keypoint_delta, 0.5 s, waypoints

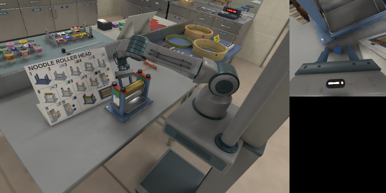R -32 699 928, 26 86 -43, -86 0 -52, 57. Base. Camera 717, 8 63 77, 99 -12 0

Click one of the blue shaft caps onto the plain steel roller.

R500499500464501478536501521 B500500500
